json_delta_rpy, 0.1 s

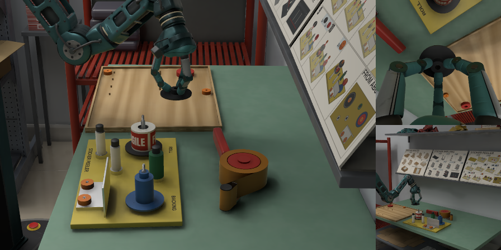R 522 51 133, 0 0 -100, -79 61 0, 23, tips 0 -22 150, 17 10 150, -16 9 149. Base. Camera 1012 -1202 688, -31 84 -44, 94 35 1

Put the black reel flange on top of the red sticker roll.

{"arm": {"position": {"x": -3.3, "y": -21.3, "z": 3.4}, "grip": 0.05}}
